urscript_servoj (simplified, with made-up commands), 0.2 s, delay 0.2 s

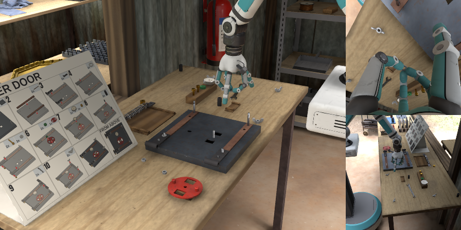R joints 18 32 113 0 34 -9, 524 -152 112, 1 -1 -100, 99 -14 1, 10, tips 0 -13 133, 94 -31 143, 8 10 133, -7 11 133, -95 -31 143. Torso joints 788. Base. Camera -25 1143 704, 48 -76 -44, -85 -52 -3
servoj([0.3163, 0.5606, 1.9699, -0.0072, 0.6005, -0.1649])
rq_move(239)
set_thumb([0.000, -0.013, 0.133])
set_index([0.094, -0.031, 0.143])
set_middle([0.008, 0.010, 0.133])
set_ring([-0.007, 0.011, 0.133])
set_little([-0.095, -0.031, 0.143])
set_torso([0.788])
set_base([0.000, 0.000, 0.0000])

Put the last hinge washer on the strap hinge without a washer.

servoj([0.0814, 0.4494, 2.1731, -0.0061, 0.5168, 0.0134])
rq_move(255)
set_thumb([0.000, -0.009, 0.130])
set_middle([0.005, 0.008, 0.130])
set_ring([-0.006, 0.007, 0.130])
set_little([-0.093, -0.031, 0.143])
set_base([0.000, 0.000, -0.0002])
